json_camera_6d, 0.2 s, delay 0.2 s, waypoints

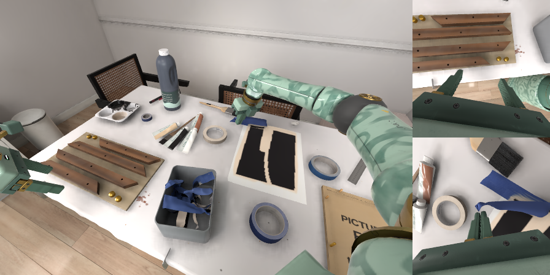R 143 -71 734, -19 58 79, 92 -18 35, 2. L -409 108 440, 26 45 85, 76 45 -47, 80. Base. Head -29 44. Camera 1270, 0 -72 -69
{"right": {"position": [0.143, -0.071, 0.734], "rotation": [-0.348, -0.792, 0.502, 0.918, -0.178, 0.354], "gripper": 0.002}, "left": {"position": [-0.409, 0.108, 0.440], "rotation": [0.596, -0.773, 0.219, 0.758, 0.451, -0.470], "gripper": 0.080}, "base": [0.000, 0.000, 0.000], "head": [-0.498, 0.764]}

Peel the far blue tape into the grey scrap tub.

{"right": {"position": [0.052, -0.068, 0.711], "rotation": [-0.338, -0.822, 0.458, 0.907, -0.154, 0.393], "gripper": 0.000}, "left": {"position": [-0.409, 0.108, 0.440], "rotation": [0.595, -0.773, 0.218, 0.758, 0.451, -0.471], "gripper": 0.080}, "base": [0.000, 0.000, 0.000], "head": [-0.499, 0.764]}
